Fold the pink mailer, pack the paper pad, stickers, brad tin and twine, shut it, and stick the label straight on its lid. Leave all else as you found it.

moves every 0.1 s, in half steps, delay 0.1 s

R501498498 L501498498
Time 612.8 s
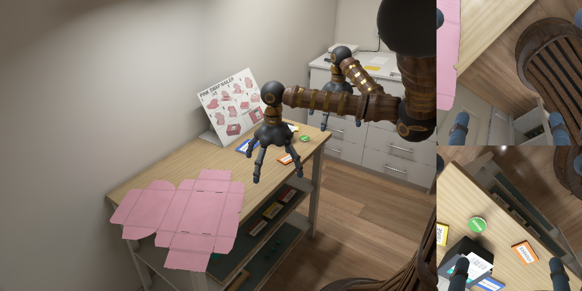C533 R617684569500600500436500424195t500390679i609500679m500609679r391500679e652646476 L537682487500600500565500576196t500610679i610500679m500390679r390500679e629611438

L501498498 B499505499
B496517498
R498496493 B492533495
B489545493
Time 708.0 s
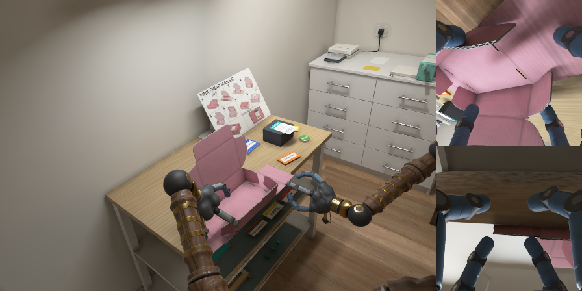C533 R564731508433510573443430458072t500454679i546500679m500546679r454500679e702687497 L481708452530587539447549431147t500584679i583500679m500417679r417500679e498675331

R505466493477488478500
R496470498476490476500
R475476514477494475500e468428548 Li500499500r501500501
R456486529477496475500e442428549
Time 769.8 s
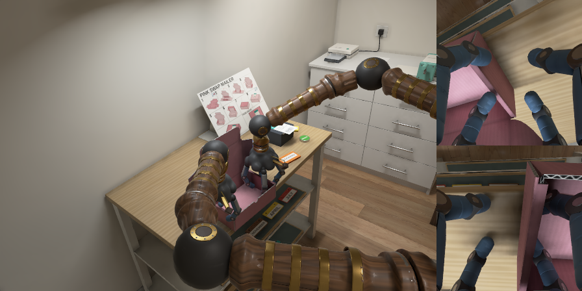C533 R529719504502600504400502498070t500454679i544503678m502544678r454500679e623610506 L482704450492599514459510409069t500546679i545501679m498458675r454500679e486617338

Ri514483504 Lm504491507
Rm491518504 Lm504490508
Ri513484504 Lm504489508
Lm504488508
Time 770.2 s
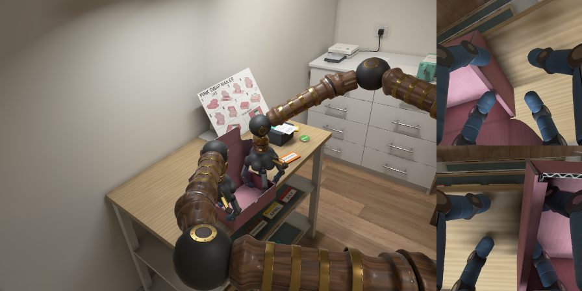C533 R528719504502600503400502499073t500454679i547500679m499547679r454500679e624610506 L482703450492599515459510409069t500546679i546500679m499458677r454500679e486617338

Lm504487507
Rm495514504 Lm505486507
Ri510486503m496513503 Lm505485507
Rm497512503 Lm505484507
Ri509487503m498511503 Lm505483506
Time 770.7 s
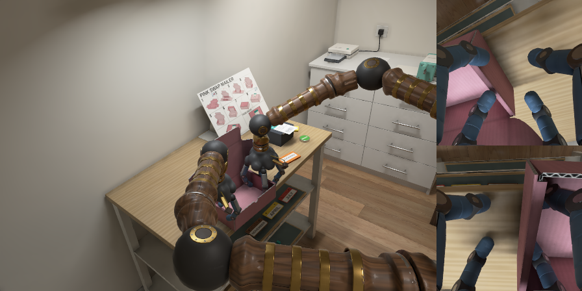C533 R528719504502600503400502499076t500454679i548498679m496550680r454500679e624610506 L482703450492598515459510409069t500546679i547499679m500458678r454500679e486617338

Ri508488503m499509503 L499514496489498502500i499501500m505482506
Ri508489503m500507503 L499482490493496501500
Ri507490503m501506503 L498464489502490496500m500496501
Rm502506503 L498466483512484489500m497509496
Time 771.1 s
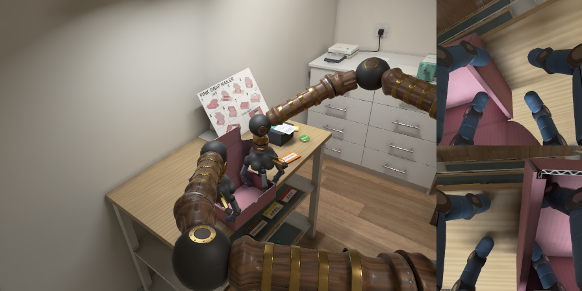C533 R528719505502600503400502499076t500454679i549496679m496550680r454500679e624610506 L481701449492599514461510408085t500546679i546500679m504441684r454500679e485616335

Ri505492503m502505503 L500486479518480487500m496512495e493514444
Ri504493503m503504503 L497496479522478486500e494522436
Rm504503502 L497496481524478484500
Ri504494503m505502502 L497496484524480484500
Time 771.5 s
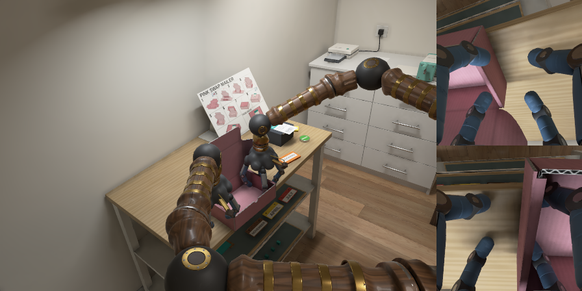C533 R528719505502600503400502499077t500454679i549497679m496551680r454500679e624610506 L480698445499596527477526406074t500546679i546500679m500453679r454500679e484620320

Ri503495503m505501502 L497500484522480486500m500501500
Ri502495503m506500502 L498498486522478483500
Ri501496503m506499501 L498498486522478483500
Ri501496502m507498501 L498496486524480484500e509542441
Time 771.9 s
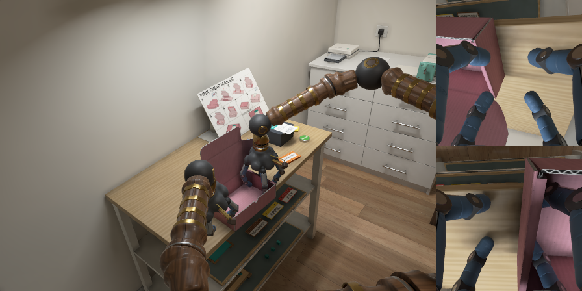C533 R528719505502600503400502499077t500454679i549497680m497551680r454500679e624610506 L480697442504590544497544410073t500546679i546500679m500454679r454500679e485630306

Ri500497502m508497500 L481492490519484488500
Rm509496500 L444488494
Ri499498502m509495500 L419486503
Ri499498502m508494500 L413486511e496500531
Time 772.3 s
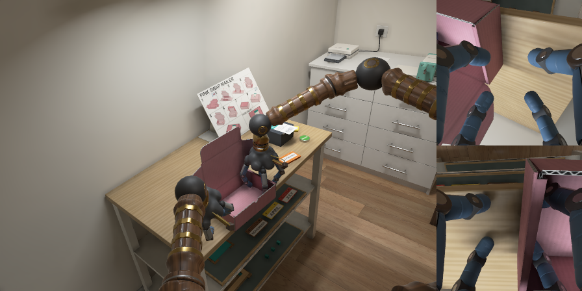C533 R528719504502600503400502499076t500454679i549498679m499550680r454500679e624610506 L471695440506584553508553415073t500546679i546500679m500454679r454500679e486634301

Ri498498502 L421490528e493498552
Rm506495500 L431494552e493502570
Ri498499502m504496500 L455500564e494500578
Ri498499502 L487500563
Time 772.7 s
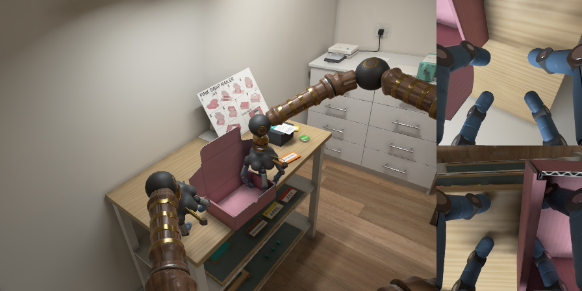C533 R528719504502600503400502499072t500454679i548498679m503546679r454500679e624610506 L455693447507584553508553415073t500546679i546500679m500454679r454500679e485633314

Rm502498500 L516500553
Ri498500502m501499501 L536500546
Rm500500501 L534500534
Ri498500502m499500501 L518500517
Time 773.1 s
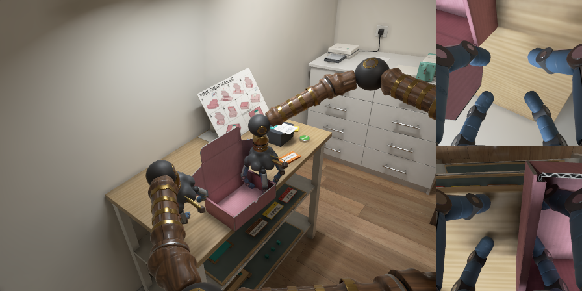C533 R529719504503600502400503498070t500454679i547499679m504544678r454500679e624610506 L458693458506585553508553415073t500546679i546500679m500454679r454500679e484633322

Rm498501501
hold
Rm497501502
Ri498500503m497502502 L517500495
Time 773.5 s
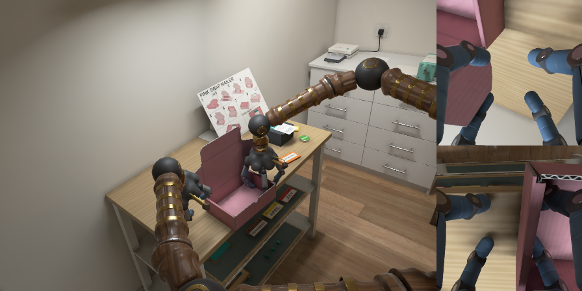C533 R529719504503600502400503498070t500454679i546499678m503544678r454500679e624610506 L459693459506585553508553415073t500546679i546500679m500454679r454500679e484633322

Rm496502502 L542500481e499496474
L560502471e499490457
Rm496503502 L568500471
Rm496503502 L572500484
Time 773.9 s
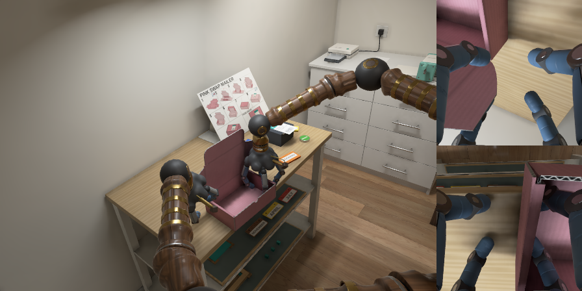C533 R529719504503600502400503498070t500454679i545499679m502544678r454500679e624610506 L468693454505584553508553416073t500546679i546500679m497453679r454500679e484631314

Ri501502503m495504502 L575500503m504501500
Ri505503504 L558500510
Ri509504504m495505503 L529502509m505501500
Ri511505504m495506503 Lm507502499
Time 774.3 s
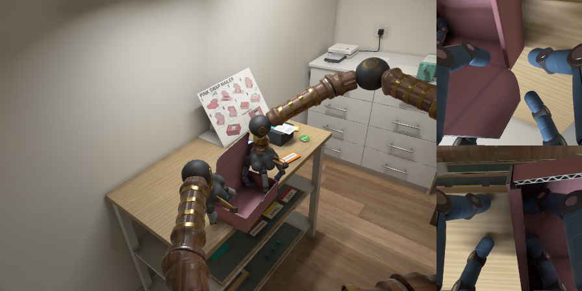C533 R529719504503600503400503497069t500454679i538497677m501544677r454500679e624610506 L481693454505584553508553416074t500546679i546500679m495453679r454500679e484631313

Ri513505505m495506504
Ri514506505m494507504 Lm508502499
Ri516507505 L490500504m509503499e500498506
Ri517508505m493508504 L464500505m510503500e499500511
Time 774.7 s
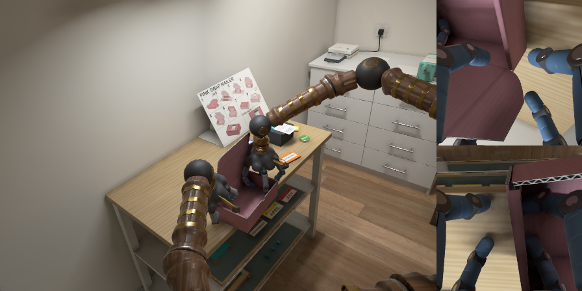C533 R529719504503600504400503497069t500454679i538497677m502544677r454500679e624610506 L481693454505584553509553416074t500546679i546500679m496453679r454500679e484631313

Ri519508505m493508505 L445500498m509503500e499506511
Ri520508505m492509505 L434500487m505503499e502510496
R506516500502496496500i521509505m491509505 L435500472500496500500m501502499e502508482
R502486496499484501500i521508505m490509505 L441502456500488500500m496499500e502502469
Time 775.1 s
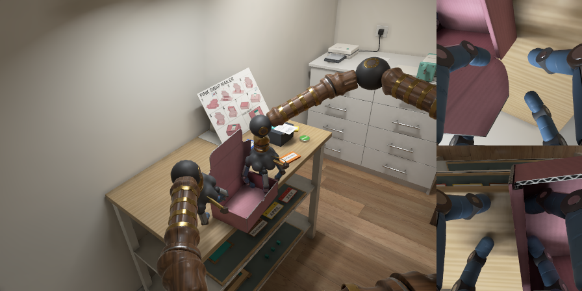C533 R529719505502600504400503496070t500454679i542500678m503544678r454500679e625609507 L469692453506584553508553415071t500546679i546500679m506455678r454500679e485632312

R500454492497480505500t500495500i524505504m491515504r495500500 L457500450501480501500m494498501e502494458
R502422487498484504500t500490500i517500500m496517500r490500500 L474494450501474501500
R508402488501492504500i500495497m504506497e518450500 L491492463501478501500
R509402489i492494497m506499497e516450497 L500496482499488501500
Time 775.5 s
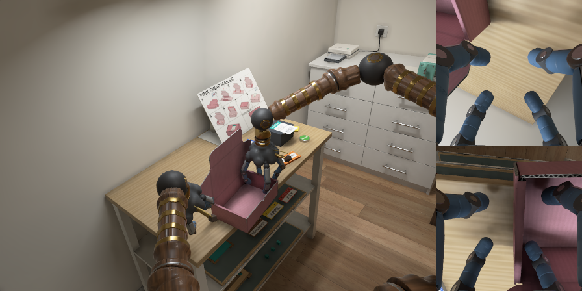C533 R529708503498600502401499483093t500447679i566506682m493560682r448500679e630601508 L460693443498584554521553418072t500546679i546500679m501454679r454500679e485630302

R506426473i490496498e503460492
R496466439499500499500i494498499m503497499e481478485 L503502503
R489492410497500497500e464494481
R487496402497500497500e460498479
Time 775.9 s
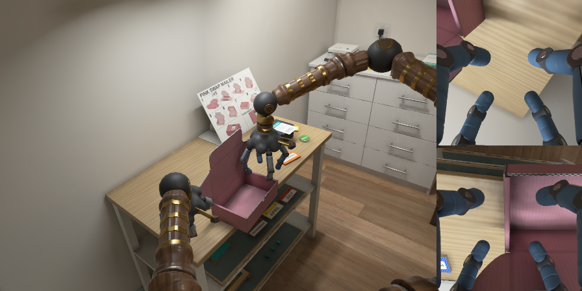C533 R529695493498600502401498483093t500444679i557500679m499557679r444500679e629594505 L459693441496585553524553418073t500546679i546500679m500454679r454500679e485629302

R488500406e459498478
R491512412497500497500e456508478
R494538433e460528485
R496572469e469548495
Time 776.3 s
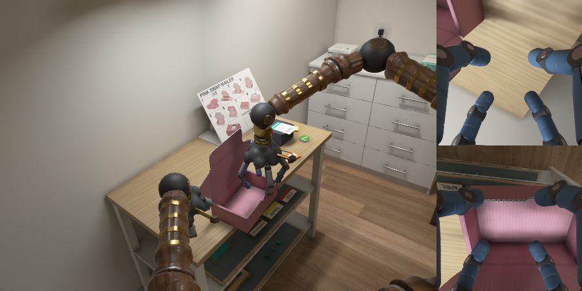C533 R526697473500600501401500483092t500444679i556500679m500557679r444500679e621594501 L459693441496585553524553418073t500546679i546500679m500454679r454500679e485629302

R496588496495500494500e469568498
R493584507487500485500e454584490
R495562507485500484500
R499528501
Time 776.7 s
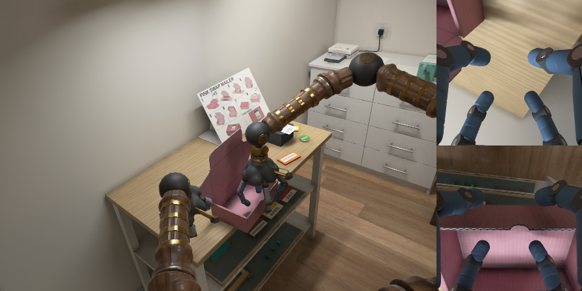C533 R524714472508600494402507483092t500444679i556500679m500557679r444500679e614609500 L459693441496585553524552418073t500546679i546500679m500454679r454500679e485629302

hold
hold
hold
R503500500500500500500
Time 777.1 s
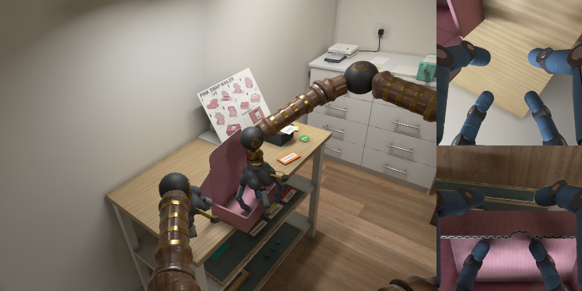C533 R524716472509599493402508483092t500444679i556500679m500557679r444500679e613609500 L459693441496585553524553418073t500546679i546500679m500454679r454500679e485629301

R500500503 L498500504
R484500515501502501500 L482500519500502500500
R467500529501504501500 L467498535500506500500
R460502536501506501500e469520480 L461498543500506500500
